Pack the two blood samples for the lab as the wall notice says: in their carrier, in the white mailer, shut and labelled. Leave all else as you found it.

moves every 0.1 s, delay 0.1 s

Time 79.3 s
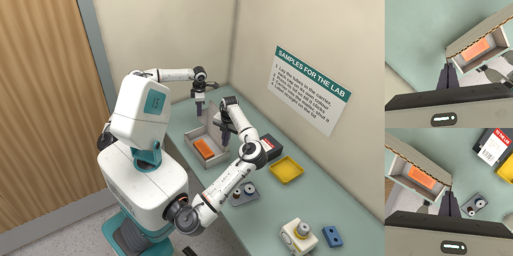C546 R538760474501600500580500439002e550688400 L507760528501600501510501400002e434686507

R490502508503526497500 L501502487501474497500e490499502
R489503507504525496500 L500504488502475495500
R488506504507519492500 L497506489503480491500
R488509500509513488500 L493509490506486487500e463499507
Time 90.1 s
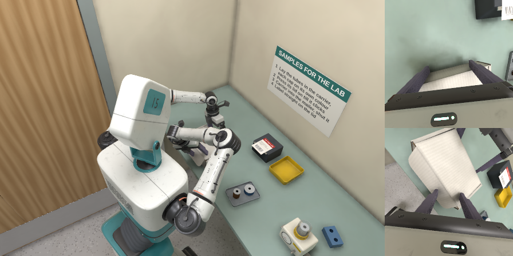C546 R507783478545586525589461476072e529692418 L535791511521596482546474415128e449713508

hold
hold
hold
R498500498
R495493496499500501495
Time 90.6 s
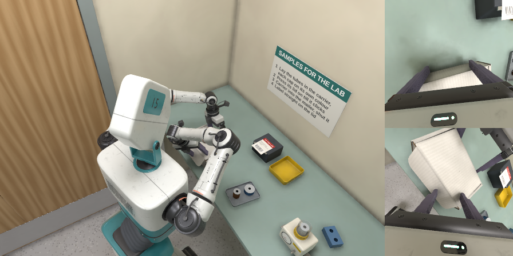C546 R507783478545586524589461476072e529692418 L535792511520596481546474415128e449713508

R491485495500498501500 L500500500
R488481495501496501485
R485484496501491501500
R483488497500486500485
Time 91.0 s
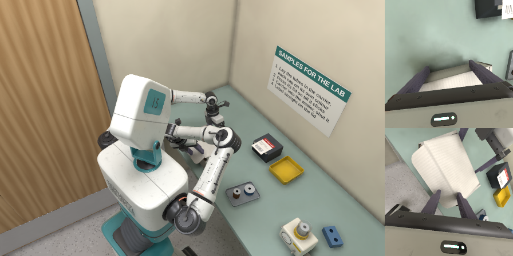C546 R502776476542586528591462483052e530688416 L535792511520596481545474415128e449713508

R481489498500484500500
R482489497501484499493
R485491498501487500500
R489494498500490500500
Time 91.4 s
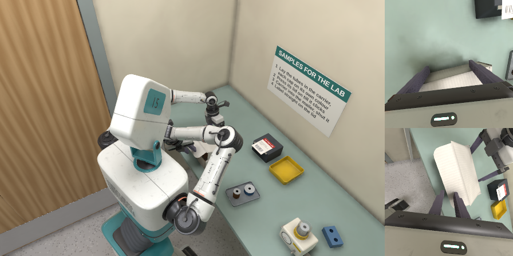C546 R495772474535586538592461503030e531685414 L535792511520596481545474415128e449713508

R495497499500495500500
R499499500
hold
hold
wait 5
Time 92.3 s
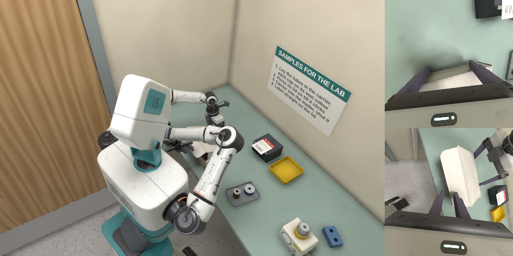C546 R493771474533586539592461507030e531684413 L535792511520596481545474415128e449713508

R500501500
hold
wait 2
R498500499498498502497
R497500498496496504500
